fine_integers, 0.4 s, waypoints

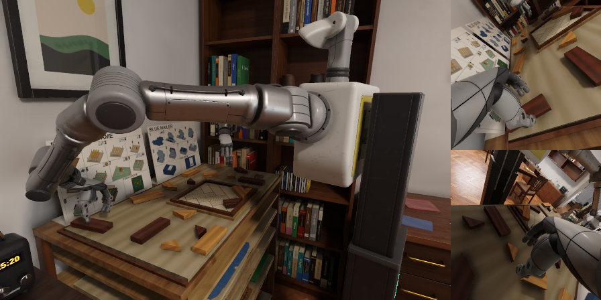R 645 -198 106, -3 2 -100, -70 71 4, 54, tips 13 16 134, 26 86 136, 7 86 135, -11 43 71. L 609 515 71, 1 -3 -100, -41 91 -4, 54, tips 13 -16 134, 26 -85 135, 7 -86 135, -11 -43 71. Base. Camera -177 790 449, 63 -74 -22, -76 -65 1
64518,-19780,10608,11791,-28949,-501,5372,1286,1578,13415,2551,8582,13554,721,8557,13523,-1075,4315,7122,60933,51541,7077,-6533,30646,-542,5373,1288,-1559,13362,2556,-8548,13513,709,-8557,13511,-1058,-4301,7116,0,0,0

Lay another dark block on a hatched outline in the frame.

64503,-19798,10625,11792,-28953,-506,5318,1319,1583,13419,2550,8601,13555,717,8621,13518,-1072,4298,7088,60015,51227,3940,-6444,30681,-548,5403,1235,-1562,13357,2570,-8480,13540,705,-8612,13505,-1058,-4307,7029,-19,23,-1
